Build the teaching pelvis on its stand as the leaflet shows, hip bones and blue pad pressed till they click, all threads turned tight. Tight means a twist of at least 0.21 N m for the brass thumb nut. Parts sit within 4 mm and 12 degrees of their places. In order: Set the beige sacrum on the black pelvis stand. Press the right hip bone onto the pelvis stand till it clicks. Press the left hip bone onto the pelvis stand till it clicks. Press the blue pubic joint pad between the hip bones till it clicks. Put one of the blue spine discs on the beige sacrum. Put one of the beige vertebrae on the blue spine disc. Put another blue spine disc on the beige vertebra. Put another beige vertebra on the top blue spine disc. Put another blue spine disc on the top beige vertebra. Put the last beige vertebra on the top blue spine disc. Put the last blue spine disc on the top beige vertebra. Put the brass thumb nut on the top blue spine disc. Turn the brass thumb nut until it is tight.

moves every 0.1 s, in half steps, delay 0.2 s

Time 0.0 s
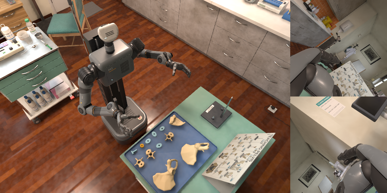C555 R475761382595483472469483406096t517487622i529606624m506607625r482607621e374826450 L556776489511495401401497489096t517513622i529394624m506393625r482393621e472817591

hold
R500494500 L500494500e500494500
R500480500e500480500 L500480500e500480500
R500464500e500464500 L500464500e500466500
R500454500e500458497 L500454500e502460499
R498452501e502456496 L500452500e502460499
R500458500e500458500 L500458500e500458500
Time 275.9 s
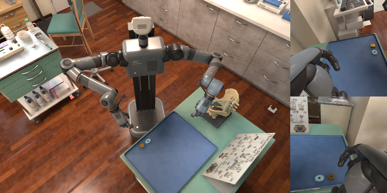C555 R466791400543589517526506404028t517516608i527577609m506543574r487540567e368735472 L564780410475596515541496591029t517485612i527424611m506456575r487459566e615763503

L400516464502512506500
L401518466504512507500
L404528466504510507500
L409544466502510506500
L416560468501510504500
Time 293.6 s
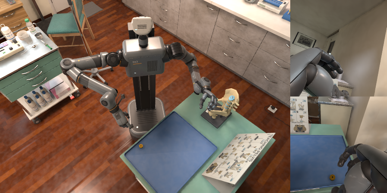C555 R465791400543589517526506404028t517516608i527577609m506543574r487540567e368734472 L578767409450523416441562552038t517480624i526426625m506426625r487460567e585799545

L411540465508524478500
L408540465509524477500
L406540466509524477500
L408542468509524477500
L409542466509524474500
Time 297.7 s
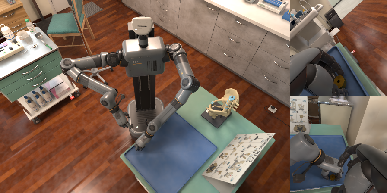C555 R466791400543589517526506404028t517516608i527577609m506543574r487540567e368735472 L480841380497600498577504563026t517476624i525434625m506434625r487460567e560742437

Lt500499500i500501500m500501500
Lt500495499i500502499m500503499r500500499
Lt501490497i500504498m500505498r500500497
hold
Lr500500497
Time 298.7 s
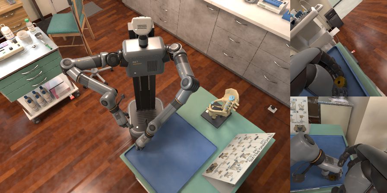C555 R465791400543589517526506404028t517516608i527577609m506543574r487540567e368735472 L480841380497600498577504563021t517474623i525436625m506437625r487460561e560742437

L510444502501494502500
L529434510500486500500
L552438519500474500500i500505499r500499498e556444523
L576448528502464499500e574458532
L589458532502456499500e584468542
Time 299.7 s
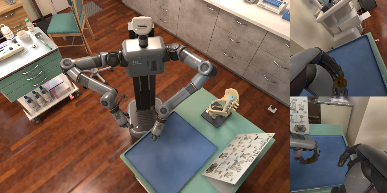C555 R466791400543589517526506404028t517516608i527577609m506543574r487540567e368734472 L510816390498600497535504594021t517473623i525436625m506437625r486458556e588723453

L537486513502482499500e518486521
hold
L503500500
hold
hold
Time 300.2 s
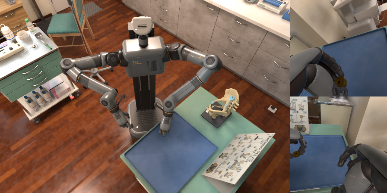C555 R466791400543589517526506404028t517516608i527577609m506543574r487540567e368734472 L518812394498600497521503598021t517473623i525436625m506437625r486458556e593720459

R501496502 L500498500
R501490502e500496500 L500490500e500492500
R500482500e500486500 L500480500e500482500
R500474500e500474500 L500472500e500472500
R500464500e500464500 L500464500e500464500
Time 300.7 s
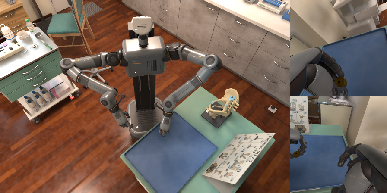C555 R466789400543589517526506404028t517516608i527577609m506543574r487540567e368734472 L518811393498600497521503598021t517473623i525436625m506437625r486458556e593719459

R500454500e500458500 L500456500e500458500
R500446500e500452503 L500448500e500452503
R498454501e501456502 L500454503e500456503
R498460501e500462500 L500458503e501460502
R500458500e500460500 L500458500e500458500
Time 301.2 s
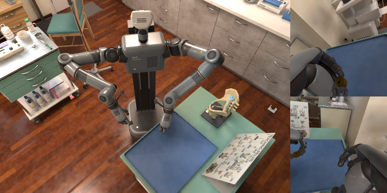C555 R466778400543589517526506404028t517516608i527577609m506543574r487540567e368724472 L518800393498600497521503598021t517473623i525436625m506437625r486458556e593709459

R500460500e500460500 L500460500e499460498
R500460500e500460500 L500460500e499460498
R501460502e500458500 L500458500e500458500
R501460502e500458500 L500458500e500460500
R500458500e500458500 L500458500e500458500
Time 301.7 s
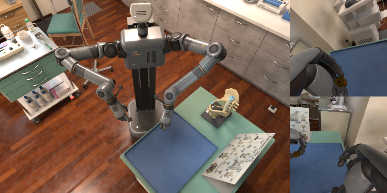C555 R466766400543589517526506404028t517516608i527577609m506543574r487540567e368711472 L518787393498600497521503598021t517473623i525436625m506437625r486458556e593695459

R500460500e500460500 L498460501e499460498
R500458500e500460500 L500458500e500458500
R500460500e500460500 L501460502e500460500
R500460500e500458500 L500458500e500458500
R500458500e500458500 L498458501e500460500
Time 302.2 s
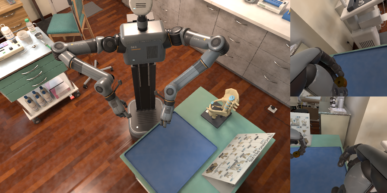C555 R466755400543589517526506404028t517516608i527577609m506543574r487540567e368702472 L518777393498600497521503598021t517473623i525436625m506437625r486458556e593686459

R500460500e500460500 L500460500e500460500
R500462503e500462500 L501462502e500462500
R501460502e500460500 L500460500e500460500
R500458500e500460500 L500458500e500460500
R500458500e500460500 L500458500e500458500
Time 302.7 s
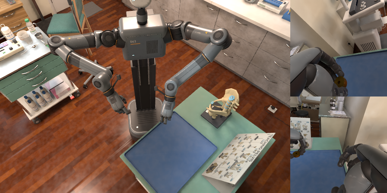C555 R466744400543589517526506404028t517516608i527577609m506543574r487540567e368688472 L518765394498600497521503598021t517473623i525436625m506437625r486458556e593673459

R500460500e500458500 L500458500e500458500
R500462500e500460500 L500462500e499460498
R500460500e500460500 L500462500e500460500
R500464500e500464500 L500464500e500464500
R500472500e500470500 L500472500e500470497
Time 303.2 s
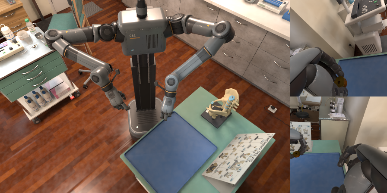C555 R466733400543589517526506404028t517516608i527577609m506543574r487540567e368677472 L518754393498600497521503598021t517473623i525436625m506437625r486458556e593662459

R500482500e499478498 L501482502e499478496
hold
L500498500
hold
hold
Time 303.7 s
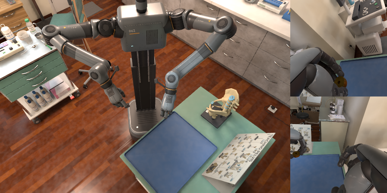C555 R465729400543589517526506404028t517516608i527577609m506543574r487540567e368673472 L518751394499600497521503598021t517473623i525436625m506437625r486458556e593658458

hold
L525498511500488500500
L554498520499474498500
L577498530499462498500
R503498503 L591498534500454500500e537496547
L598500536500452500500
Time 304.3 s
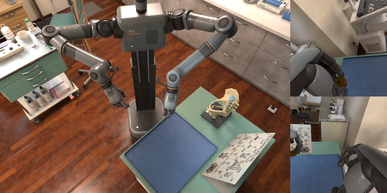C555 R465729400543589517526506404028t517516608i527577609m506543574r487540567e368673472 L526750396499600496509504600021t517473623i525436625m506437625r486458556e598658464

L596500534500452500500
L598500536502450499500
L596502537502450499500
L598502536500452497500
L598502536500452497500
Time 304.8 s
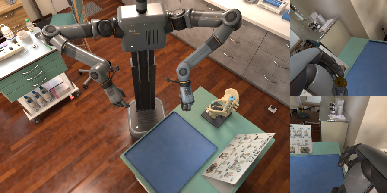C555 R466729400543589517526506404028t517516608i527577609m506543574r487540567e368673472 L552750405500600496464503593021t517473623i525436625m506437625r486458556e608659480

L598502536502450499500
L598504536502450499500
L596504534500452497500
L598504533500452497500
L596504534502450499500
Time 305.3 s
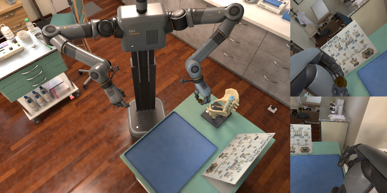C555 R466729400543589517526506404028t517516608i527577609m506543574r487540567e368673472 L576751414501600497429503571021t517473623i525436625m506437625r486458556e613661492

L596506534502450499500
L596512534502452499500
L596520534502452499500
L596528534500452497500
L591536534500454497500
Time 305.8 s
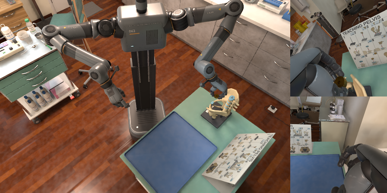C555 R466729400543589517526506404028t517516608i527577609m506543574r487540567e368673472 L605754424503600499404503527021t517473623i525436625m506437625r486458556e615662504

L588538531500456497500
L584536529499458498500
L567528524500466500500t500492499m500505498r500499500
L545520517502476499500
L523510509
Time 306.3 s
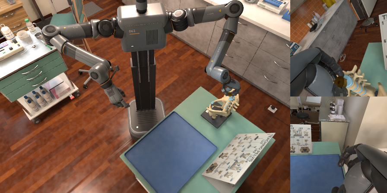C555 R466729400543589517526506404028t517516608i527577609m506543574r487540567e368673472 L629764433503600500401503485021t517473623i525436625m506437625r486458556e615664502

hold
hold
hold
hold
L499508496498500501500
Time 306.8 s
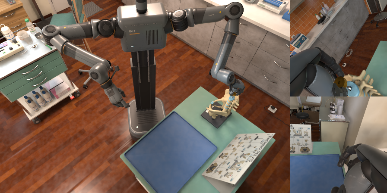C555 R466729400543589517526506404028t517516608i527577609m506543574r487540567e368673472 L634766434504600501402504478021t516474624i525437625m506437625r486457556e615665501

L498518494497500503500
L499520496497500503500
L499516498
L500512500
L500510500
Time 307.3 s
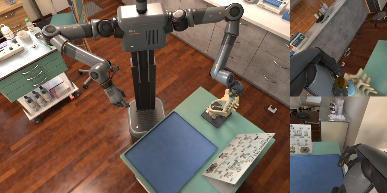C555 R466729400543589517526506404028t517516608i527577609m506543574r487540567e368673472 L633769433502600499402502478021t516474624i525437625m506437625r486457556e615666499

L500506500
hold
hold
hold
hold
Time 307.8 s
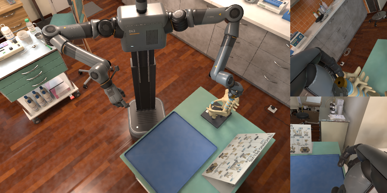C555 R466728400543589517526506404028t517516608i527577609m506543574r487540567e368673472 L633771433502600499402502478021t516474624i525437625m506437625r486457556e615666498

L500500500
hold
L500502500
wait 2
Lt501489497i500505498
Lt501488497e504510507
Le505514512
Lm500505498e506518516
Li500506499e506520516
Le504516515
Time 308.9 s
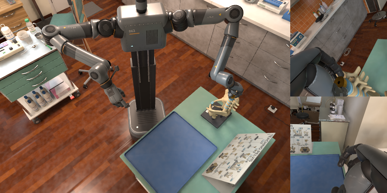C555 R466729400543589517526506404028t517516608i527577609m506543574r487540567e368673472 L633771433502600499402502478020t516473624i525437624m506437625r486457556e616669500

Le504516515
L500502500e504516515
Le503516510
Le503520510
Le504522517
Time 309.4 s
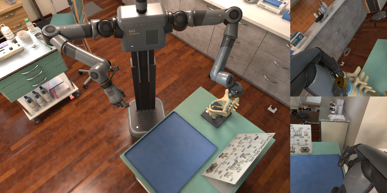C555 R465728400543589517526506404028t517516608i527577609m506543574r487540567e368673472 L633771433502600499402502478020t516473624i525437625m506437624r486457556e617674504

Le503522513
Le503520513
Le503526516
Le502530514
Re500502500 L497502500e501532517
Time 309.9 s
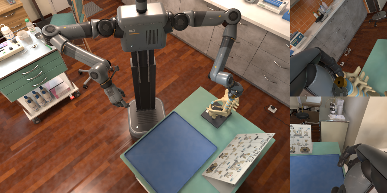C555 R466728400543589517526506404028t517516608i527577609m506543574r487540567e368673472 L633771433502600499402502478020t516473624i525437625m506437624r486457556e618680508

Le500538518
Le498546520
Le497552521
Le494558521
L497502500500502500500e491562523
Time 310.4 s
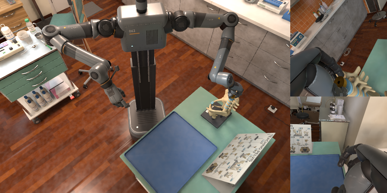C555 R466728400543589517526506404028t517516608i527577609m506543574r487540567e368672472 L633771433502600499402502478020t516473624i525437625m506437624r486457556e618691513

Le486566524
Le481572518
Le474580516
L496504498e469582513
Le462580508
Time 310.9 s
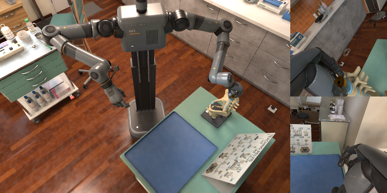C555 R466728400543589517526506404028t517516608i527577609m506543574r487540567e368673472 L634771433502600499402502479020t516473624i525437625m506437624r486457556e613709519

Le459578503
L496504498500506500500e471550506
L496504498500516500500e490514513
L496504498500546500500
L495504497500584500500
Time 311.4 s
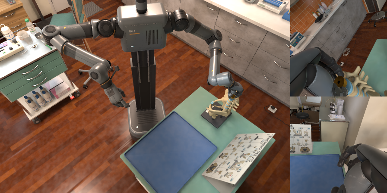C555 R466729400543589517526506404028t517516608i527577609m506543574r487540567e368673472 L634771433503600498402502481020t517473624i525437625m506437624r486457556e606723522

L495504497500604500500e520424583
L493504498501610502500
L493506498500610503500
L493506498498610501500e514408538
L493504498498598501500
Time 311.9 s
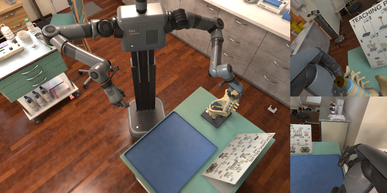C555 R466728400543589517526506404028t517516608i527577609m506543574r487540567e368673472 L633771433503600498413504550020t517473624i525437625m506437624r486457556e609709537

L493504498498578501500
L494504499500570503500
L494504499501554502500
L493504498500528500500t502490498i500507498
hold
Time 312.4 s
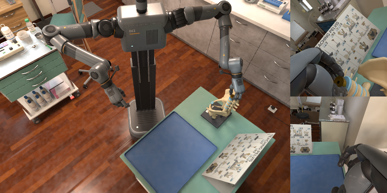C555 R466728400543589517526506404028t517516608i527577609m506543574r487540567e368673472 L633771433501600496484504599020t516473623i525437625m506436624r486457556e615675533

hold
Lt503488497i500505498m500504499
L500500500500500500500
hold
hold
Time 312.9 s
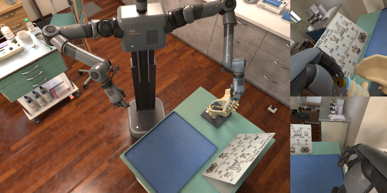C555 R466728400543589517526506404028t517516608i527577609m506543574r487540567e368673472 L633771433501600495491505599020t516474624i525438624m506437624r486457556e615673531

hold
L500500500
hold
hold
hold
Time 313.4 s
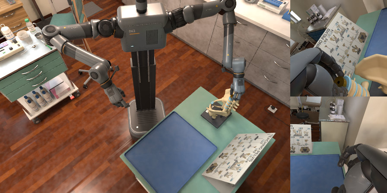C555 R466728400543589517526506404028t517516608i527577609m506543574r487540567e368673472 L633771433501600495491505599020t517473623i525437624m506437625r486457556e615673531

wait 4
Lt501491498
Lt500496499i500502499m500502499
Lt500501500i500499500m500499500
Lt500501500
Lt500502500i500498500m500498500
Lt500502500i500498500m500497500
Lt500504500i500495500m500495500
Lt500504500i501494500m500493500r500501504
Lt500502500m500495500r500501505
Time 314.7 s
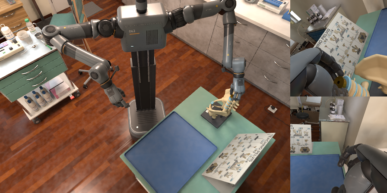C555 R466729400543589517526506404028t517516608i527577609m506543574r487540567e368673472 L633771433501600495491505599027t517477623i525433624m506433625r486457556e615673531

Li500497500r500501505
Lr500501505
Lr500501505
Lr500501504
hold
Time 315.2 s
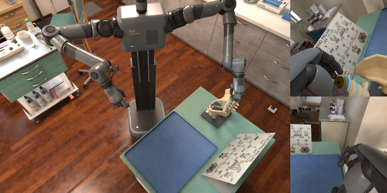C555 R466728400543589517526506404028t517516608i527577609m506543574r487540567e368673472 L633771433501600495491505599034t517479623i526428624m506428625r487459564e615673531

hold
L498504501501468502500e496570548
L496508501500434503500e485626575
L495504497498418501500
L497500497499412498500
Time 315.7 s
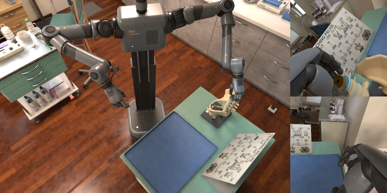C555 R466729400543589517526506404028t517516608i527577609m506543574r487540567e368673472 L633772434500600496468503595035t517479623i526428624m506428625r487459566e614686539

L496498495499410498500
L498498494500410497500
L499498496502408499500e492566444
L500500497502410499500
L500500500502426499500
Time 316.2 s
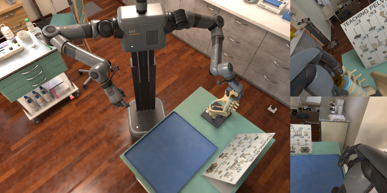C555 R465728400543589517526506404028t517516608i527577609m506543574r487540567e368673472 L632772433502600497408503539035t517479623i526428624m506428625r487459566e609712536

L500500500502450499500
L500498500502474499500
hold
L500500503503498500500
hold
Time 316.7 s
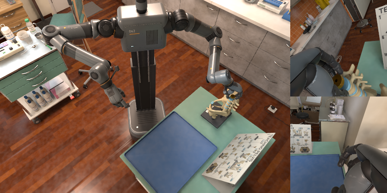C555 R466729400543589517526506404028t517516608i527577609m506543574r487540567e368673472 L633772433503600498400503499035t517479623i526428624m506428625r487459566e607721525

hold
L503496500499500498500t500499500m500501500
L504494502t500495500i500504500m500505500
L503496503
Lt500496500i500504500m500505500
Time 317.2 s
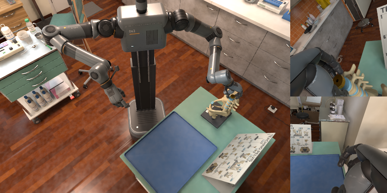C555 R466729400543589517526506404028t517516608i527577609m506543574r487540567e368673472 L633772433503600498400503498032t517477623i526429624m506429625r487459566e607720525

Lt500496500i500504500m500505500
L500500500500502500500t500496500i500504500m500505500
L500500500500510500500i500504500m500500499
L498500501500524500500t500499500i500501500m500501499e508476522
L500502500498558501500t501494498i500502499m500504498r500500499
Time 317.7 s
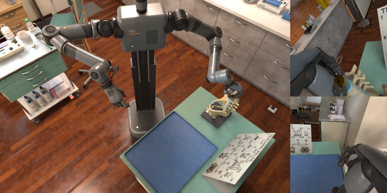C555 R466729400543589517526506404028t517516608i527577609m506543574r487540567e368673472 L633771433503600498400503502022t517473624i525434625m506435625r487459566e607720527

L501502502498594501500t501490497i500504498m500506498r500500497
L500500503500610500500i500504499e510416575
L501502502500612500500t500489497r500500497
L503502500498602501500t500490498r500500497e516400523
L503500500497592500500
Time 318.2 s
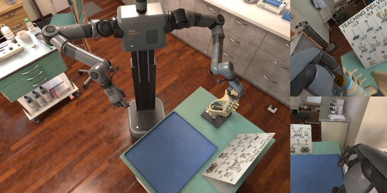C555 R466728400543589517526506404028t517516608i527577609m506543574r487540567e368673472 L633772434502600497433504574020t518471623i525434624m506435624r487459563e610701541

L503500500498574501500r500500497
L503500500498544501500
L504500499500522500500r500499497
L503500500500514500500e504474476
L503500500500512500500
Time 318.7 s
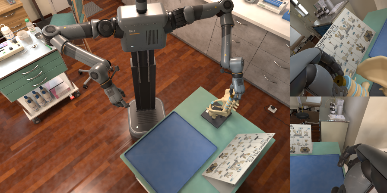C555 R466729400543589517526506404028t517516608i527577609m506543574r487540567e368673472 L633772434500600495481505598020t517472623i525435624m506435624r487459559e614680536

L506500501500512500500t499490497i500504499m500505499r500499498
L504500499500514500500
L506500498502514499500e499464464
L509502498502512499500
L503500500500514500500e499488483
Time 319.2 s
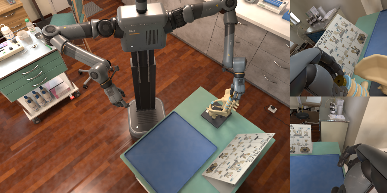C555 R465729400543589517526506404028t517516608i527577609m506543574r487540567e368673472 L633771434500600495495505600020t518472623i525435624m506436624r486458556e615668527

L503500500500514500500
L502500499501514502500e504518507
L502500499501514502500
L500500500500514500500
L500500500500514500500
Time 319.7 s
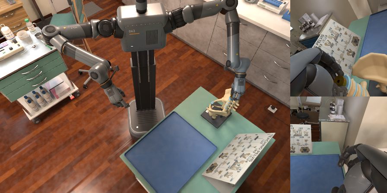C555 R466728400543589517526506404028t517516608i527577609m506543574r487540567e368673472 L633772434500600494508506600020t517472623i525435624m506436624r486458556e615670527

L500500500501514502500
L502500499501518502500
L503500500500542500500
L500500500500572500500
L500500500498592501500e502598459
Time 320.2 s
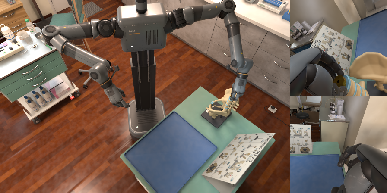C555 R465728400543589517526506404028t517516608i527577609m506543574r487540567e368673472 L634771434499600495529505596020t517471623i525434624m506435625r486458556e616683532

L502500499498606501500
L502500499500612500500
L499498498502614499500
L499498498502614499500e491524383
L499498498502614499500
